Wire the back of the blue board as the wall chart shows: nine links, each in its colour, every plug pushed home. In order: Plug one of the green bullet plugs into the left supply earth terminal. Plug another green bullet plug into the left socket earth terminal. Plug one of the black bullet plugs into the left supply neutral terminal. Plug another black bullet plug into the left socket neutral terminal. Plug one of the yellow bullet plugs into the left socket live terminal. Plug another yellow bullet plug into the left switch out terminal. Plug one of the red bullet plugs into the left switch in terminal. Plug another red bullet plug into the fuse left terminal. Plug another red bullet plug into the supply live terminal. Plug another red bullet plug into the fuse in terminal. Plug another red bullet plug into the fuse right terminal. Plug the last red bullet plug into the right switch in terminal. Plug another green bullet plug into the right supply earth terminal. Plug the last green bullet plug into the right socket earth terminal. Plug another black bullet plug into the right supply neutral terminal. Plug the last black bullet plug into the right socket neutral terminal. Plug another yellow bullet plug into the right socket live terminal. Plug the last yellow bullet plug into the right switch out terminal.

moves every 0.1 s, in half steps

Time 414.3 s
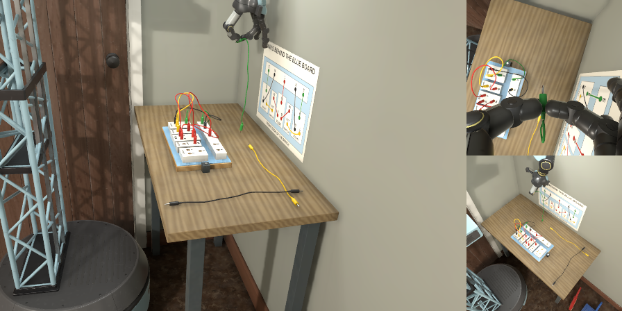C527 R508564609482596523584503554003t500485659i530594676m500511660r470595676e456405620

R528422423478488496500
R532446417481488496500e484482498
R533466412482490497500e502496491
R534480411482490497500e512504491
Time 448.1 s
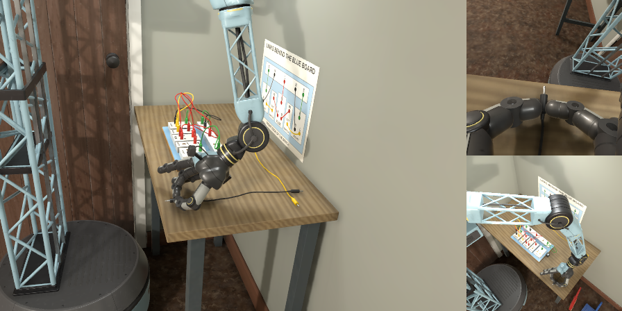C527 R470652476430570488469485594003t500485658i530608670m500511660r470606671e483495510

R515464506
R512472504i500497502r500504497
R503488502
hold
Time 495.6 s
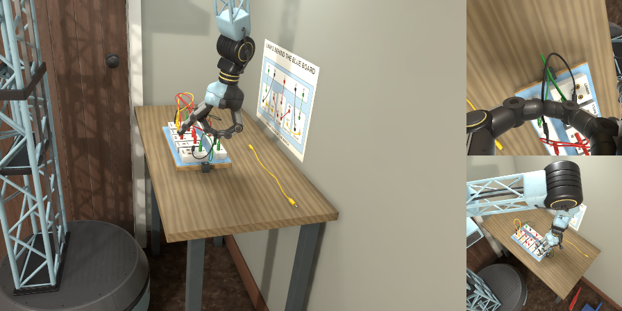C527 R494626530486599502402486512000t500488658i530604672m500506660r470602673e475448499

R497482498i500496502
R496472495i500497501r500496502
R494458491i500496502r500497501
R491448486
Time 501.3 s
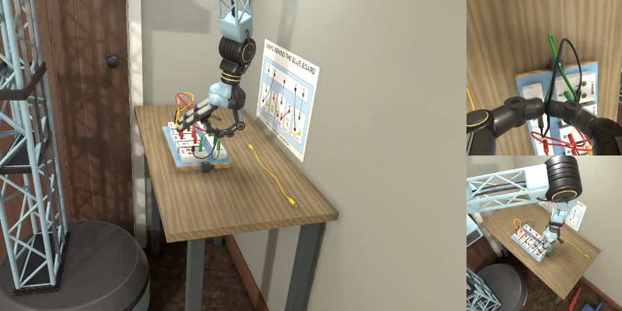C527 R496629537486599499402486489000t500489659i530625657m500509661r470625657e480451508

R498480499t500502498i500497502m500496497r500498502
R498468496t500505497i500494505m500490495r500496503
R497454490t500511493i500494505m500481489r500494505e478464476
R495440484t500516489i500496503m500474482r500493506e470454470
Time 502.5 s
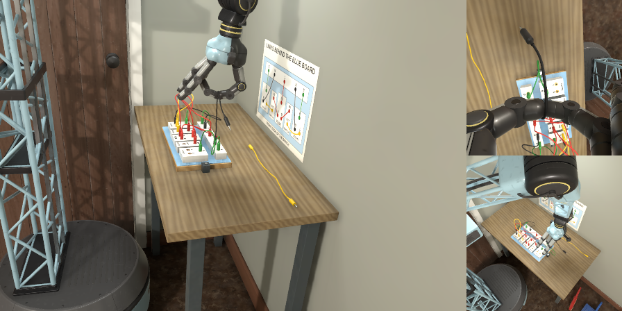C527 R493593522487599498401487489000t500490658i530602674m500506660r470605672e459420493

R505482486r500496502
hold
Rr500498501
Rr500498501
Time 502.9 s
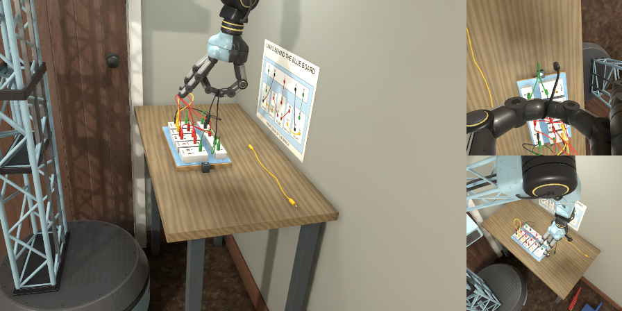C527 R494591520487599499401487489000t500490658i530602674m500506660r470600674e457419492

hold
hold
R500498500r500498500
hold
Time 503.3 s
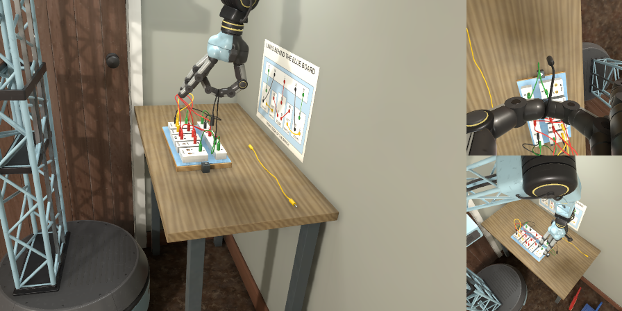C527 R494590520487599499401486489000t500490658i530602674m500506660r470597675e457419492

Rr500498501
Rr500497501
hold
hold
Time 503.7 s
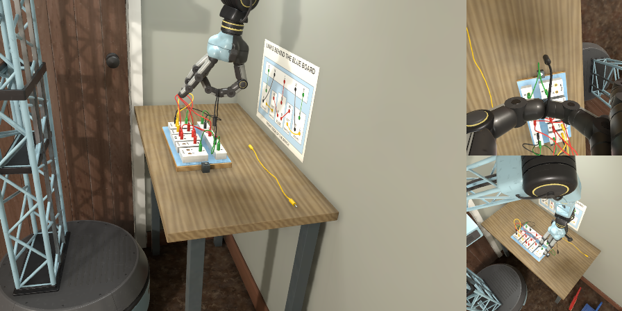C527 R494590520487599499401486489000t500490658i530602674m500506660r470594676e457419492

hold
hold
hold
hold
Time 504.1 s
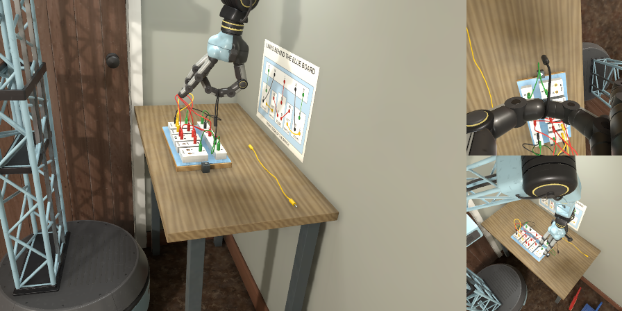C527 R494590520487599499402486489000t500490658i530602674m500506660r470594676e457419492

hold
hold
hold
hold
hold
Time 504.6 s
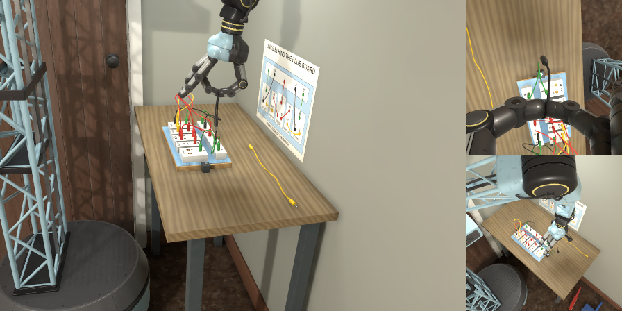C527 R494590520487599499402486489000t500490658i530602674m500506660r470594676e457419492

R509504494492500494500
R520508490484498485500e535478566
R528510493473496482500e548482589
R531510496466496485500i500506496e553496590
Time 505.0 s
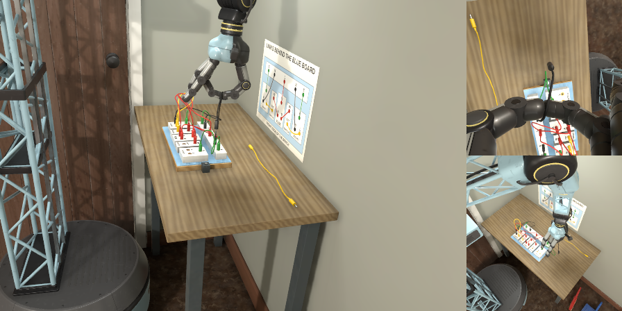C527 R498592518495599488401493489000t500490658i530602674m500506660r470594676e463416502

R533512490469496484500e540512557
R538516483484492478500e518518513
R537520480498490473500e498520476
R532522481515486476500
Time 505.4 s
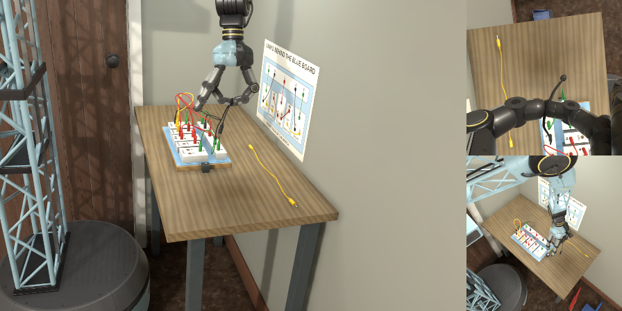C527 R505596515510596476401506485000t500490658i530603674m500506660r470594676e468420507

R528522483533480480500e458518416
R526520479540478483500e454518415
R521526478534478491500e483520460
R522534481527476500500
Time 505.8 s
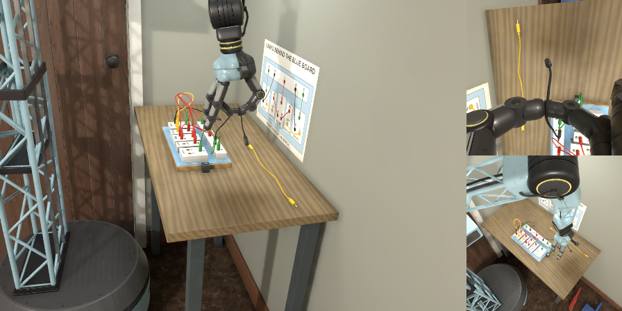C527 R511600512522598499405521475000t500490658i530603674m500506660r470594676e463423495

R526538485524476505500
R525534486512482507500e565528586
R515528486500488510500e566524602
R513524492492492511500
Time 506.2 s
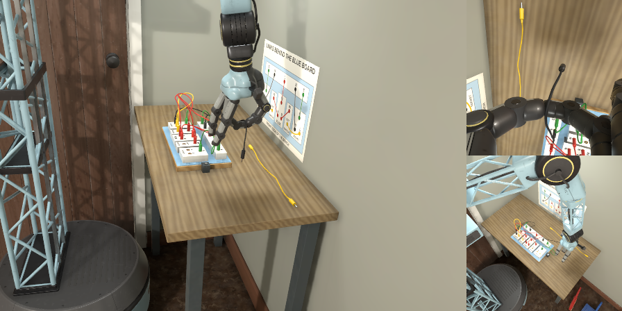C527 R515609509515598514409519463000t500490658i530603674m500506660r470594676e475429512

R512524494488492513500
R509528494486492512500
R512532494485492514500
R510542493485492516500
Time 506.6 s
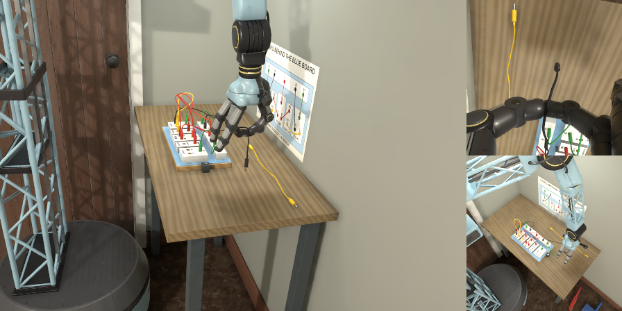C527 R517614507507600507410509458000t500490658i530603674m500506660r470594676e486437533

R514548495484490518500
R511556496484490518500
R510566497489490514500
R503576502493492510500
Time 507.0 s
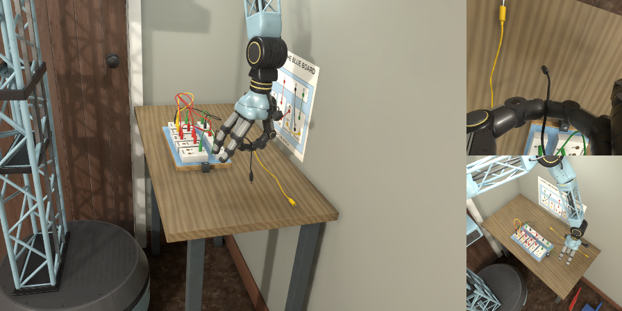C527 R519627506492600497414491450000t500490658i530603674m500506660r470594676e494456554

R496580509
R492576517
R491570518
R492558517
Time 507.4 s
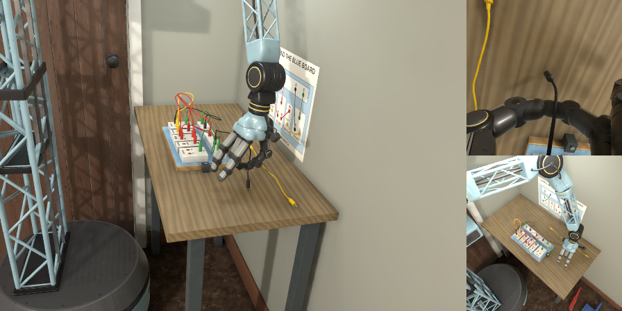C527 R518644509490599495415489449000t500490658i530603674m500506660r470594676e495471556

R492542514
R496524509t500509494i500502499m500486490r500494503
R498510503500500500500t500506496i500498501m500491493r500491503
Rt500503497i500497502m500495496r500491503
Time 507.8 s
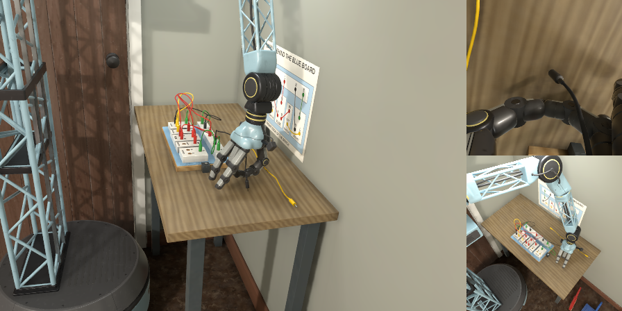C527 R517650511490599495415489449000t500490658i530603674m500506660r470592677e496477557

Rt500504497i500499500m500492495r500494502
Rt500509494i500504497m500482490r500507498
Rt500515490i500506496m500475483r500510497
Ri500501499
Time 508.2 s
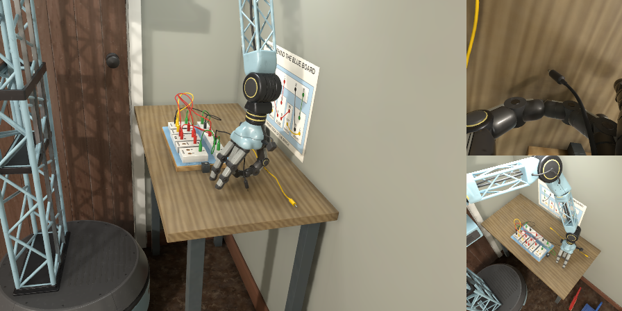C527 R517650511490599495415489449000t500489657i530603673m500506660r470591678e496477557

R500498500i500497501r500504498
R498490499500502500500t500515491
R498476499500504500500i500496502m500475483
R497456498500504500500i500495502e498454499
